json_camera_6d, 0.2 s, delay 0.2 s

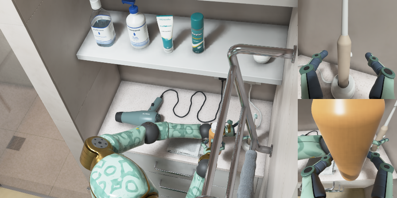R 255 165 1455, 31 -46 83, 95 15 -28, 42, tips 0 -23 94, 0 29 96. L 409 128 1544, 100 -4 -4, 1 79 -62, 59, tips 0 34 97, 0 -36 97. Camera 1465, -13 -62 -77
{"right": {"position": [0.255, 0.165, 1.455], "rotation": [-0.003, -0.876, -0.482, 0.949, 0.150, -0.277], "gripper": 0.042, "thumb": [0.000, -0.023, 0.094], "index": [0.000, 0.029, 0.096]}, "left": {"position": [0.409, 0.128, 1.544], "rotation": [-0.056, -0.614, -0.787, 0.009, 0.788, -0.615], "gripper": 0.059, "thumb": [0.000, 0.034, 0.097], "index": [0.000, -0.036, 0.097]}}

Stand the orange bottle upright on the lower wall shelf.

{"right": {"position": [0.239, 0.091, 1.371], "rotation": [-0.012, -0.876, -0.483, 0.955, 0.132, -0.264], "gripper": 0.027, "thumb": [0.000, 0.011, 0.075], "index": [0.000, -0.024, 0.056]}, "left": {"position": [0.385, 0.129, 1.544], "rotation": [-0.057, -0.614, -0.787, 0.009, 0.788, -0.615], "gripper": 0.060, "thumb": [0.000, 0.036, 0.096], "index": [0.000, -0.035, 0.097]}}
